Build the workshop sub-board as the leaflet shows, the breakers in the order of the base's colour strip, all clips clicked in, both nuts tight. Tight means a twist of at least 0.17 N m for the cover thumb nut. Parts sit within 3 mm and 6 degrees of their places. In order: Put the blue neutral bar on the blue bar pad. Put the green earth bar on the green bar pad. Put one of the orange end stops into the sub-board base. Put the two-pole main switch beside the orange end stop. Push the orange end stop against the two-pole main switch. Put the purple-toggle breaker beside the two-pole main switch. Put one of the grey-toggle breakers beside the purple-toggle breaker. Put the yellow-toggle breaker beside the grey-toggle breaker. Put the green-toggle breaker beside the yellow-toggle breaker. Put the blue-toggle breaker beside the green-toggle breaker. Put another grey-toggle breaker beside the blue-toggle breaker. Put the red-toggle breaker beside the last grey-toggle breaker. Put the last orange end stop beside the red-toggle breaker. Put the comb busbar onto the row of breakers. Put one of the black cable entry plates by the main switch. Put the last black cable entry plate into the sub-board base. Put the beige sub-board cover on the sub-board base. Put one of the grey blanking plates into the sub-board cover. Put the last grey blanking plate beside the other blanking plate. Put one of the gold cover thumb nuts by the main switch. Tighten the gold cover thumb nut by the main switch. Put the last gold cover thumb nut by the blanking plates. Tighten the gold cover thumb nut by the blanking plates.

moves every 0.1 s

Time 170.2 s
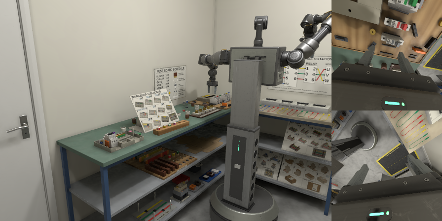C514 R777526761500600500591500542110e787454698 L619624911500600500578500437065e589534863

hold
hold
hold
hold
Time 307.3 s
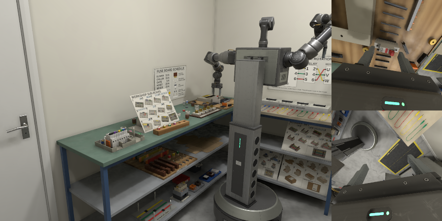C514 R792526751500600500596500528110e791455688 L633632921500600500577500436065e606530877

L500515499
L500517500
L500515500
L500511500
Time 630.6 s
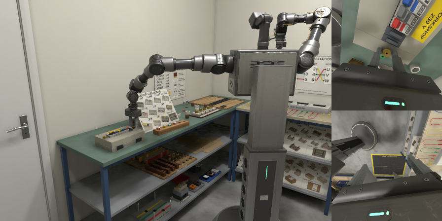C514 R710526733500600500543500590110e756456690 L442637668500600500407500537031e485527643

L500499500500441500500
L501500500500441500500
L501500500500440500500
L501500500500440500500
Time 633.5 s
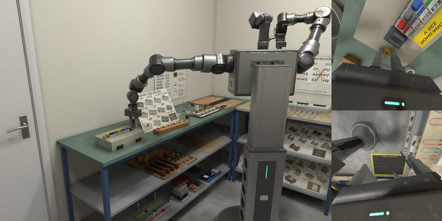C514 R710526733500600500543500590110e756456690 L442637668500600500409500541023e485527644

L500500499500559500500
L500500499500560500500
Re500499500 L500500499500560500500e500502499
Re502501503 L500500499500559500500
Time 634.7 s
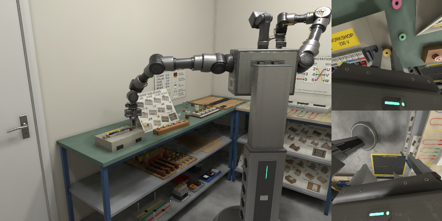C514 R710526733500600500543500590110e756456691 L442637668500600500592500539023e485526645

L500500500500559500500
L500500500500559500500
L500500500500559500500
L500500500500550500500
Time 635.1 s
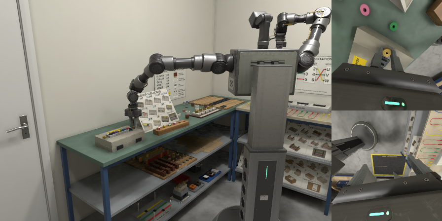C514 R710526733500600500543500590110e756456691 L442637668500600500588500453024e485526645

L500500500500540500500
L501500500500523499500
hold
hold
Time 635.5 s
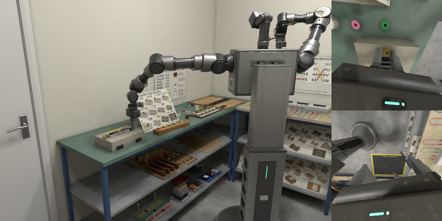C514 R710526733500600500543500590110e756456691 L442637668500600500566500425023e485526646

L501500500500501500500
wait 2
L501500500500501500510
L501500500500501500508
hold
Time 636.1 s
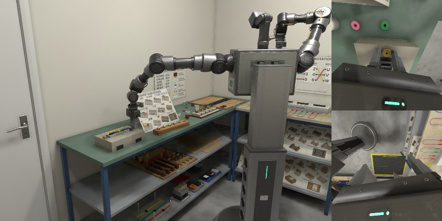C514 R710526733500600500543500590110e756456691 L442637668500600500565500424033e485526646

L500499499
L500499499500494500500
L500500499500483500500
L500500500500470500500
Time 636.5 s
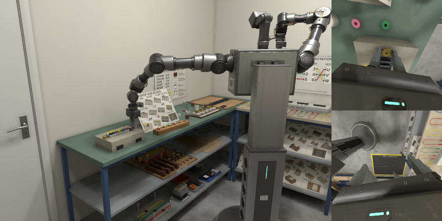C514 R710526733500600500543500590110e756456691 L442637668500600500572500431031e485525645

L500500500500458500500
Re499500500 L500500500500450500500e500503496
L500500500500446500500
L500499501500451500500
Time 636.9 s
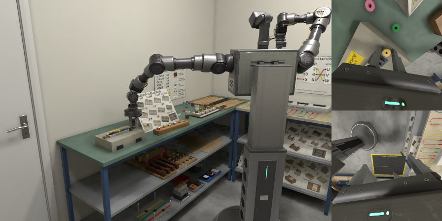C514 R710526733500600500543500590110e756456691 L442637668500600500599500486031e485527645

L500499499500459500500
L500500500500473501469
L500500500500487501500
hold
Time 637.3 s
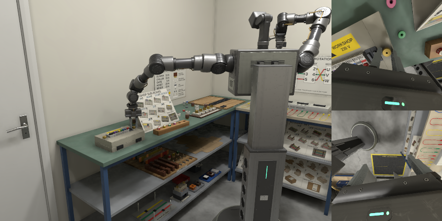C514 R710526733500600500543500590110e756456691 L442637668500600500596500527024e485526644

hold
L500500500500506500500
L500500500500516500500
L500500500500530500500
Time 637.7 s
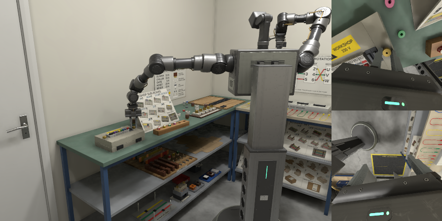C514 R710526733500600500543500590110e756456691 L442637668500600500598500519023e485526644

L500500500500543500500
L500500500500547500500
L500500500500541500500
L500500500500527500500
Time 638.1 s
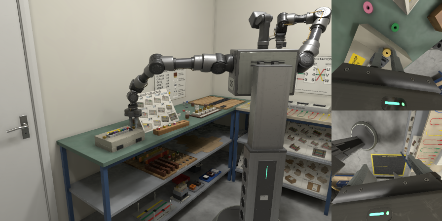C514 R710526733500600500543500590110e756456691 L442637668500600500594500465023e485526645

L500500500500514500500
hold
hold
hold
hold
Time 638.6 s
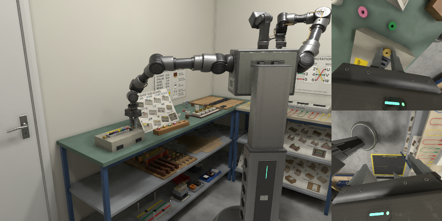C514 R710526733500600500543500590110e756456691 L442637668500600500589500455023e485526645

hold
L501501500
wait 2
L501501500500511500500
L501501500500522500500
L501501500500529500500
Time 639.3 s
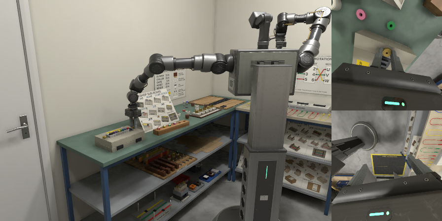C514 R710526733500600500543500590110e756456691 L442637668500600500583500444024e485526645

L501501500500528500500
L501501500500519499500
hold
L500500499500502500500
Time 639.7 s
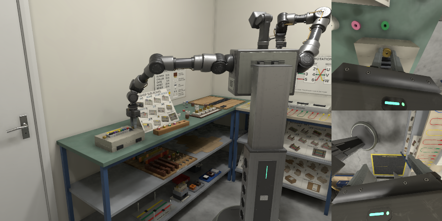C514 R710526733500600500543500590110e756456691 L442637668500600500565500424023e485526645

hold
hold
hold
L500500500499507500500
L500500500499513500500
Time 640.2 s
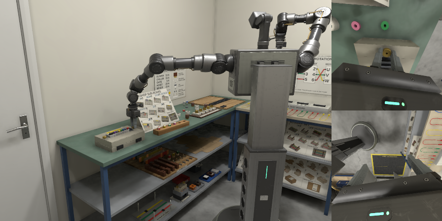C514 R710526733500600500543500590110e756456691 L442637668500600500563500423023e485526645

L500500500500511500500
hold
hold
L500500500500502500510
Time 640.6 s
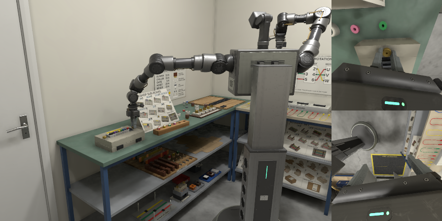C514 R710526733500600500543500590110e756456691 L442637668500600500557500418023e485526645

L500500500500502500505
hold
hold
L501499500
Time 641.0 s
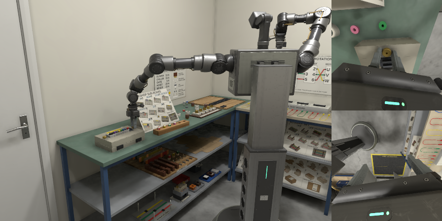C514 R710526733500600500543500590110e756456691 L442637668500600500555500417028e485526645

L501493500
L500484500
L501473499e501484489
L504465498500500500540e502477483
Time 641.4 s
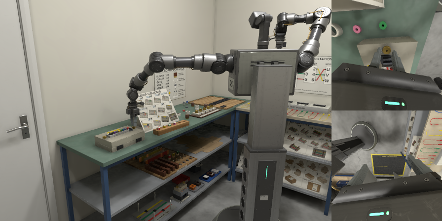C514 R709526733500600500543500590110e756456691 L442633668500600500555500417028e486522643

L516461496500500500540
L529463494500500500540
L539467493500500500540
L542469492500500500540
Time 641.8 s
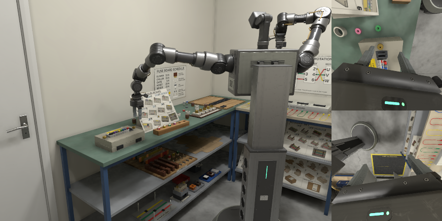C514 R709526733500600500543500590110e756456691 L451617666499600500555500417074e488508633

L539472493500500499536
L533476494e511477477
L524484496
L515490497
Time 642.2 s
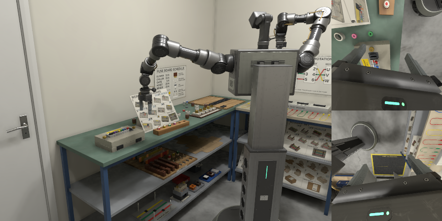C514 R710526733500600500543500590110e756456691 L465608664500600500555500417110e492498624

L507496499
hold
hold
L500500500
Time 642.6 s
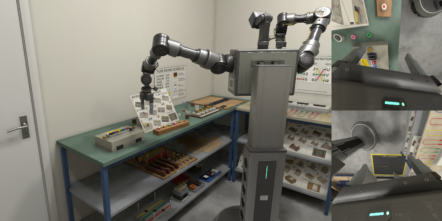C514 R710526733500600500543500590110e756456691 L466607663500600500555500417110e493497623

hold
hold
hold
hold
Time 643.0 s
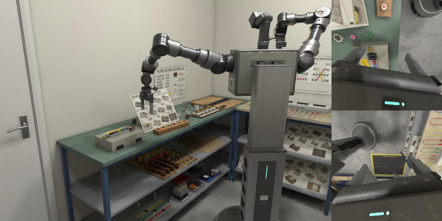C514 R710526733500600500543500590110e756456691 L466607663500600500555500417110e493497623

hold
hold
hold
hold
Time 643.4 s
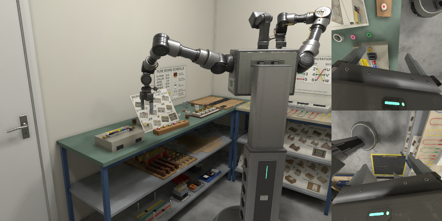C514 R710526733500600500543500590110e756456691 L466607663500600500555500417110e493497623

done
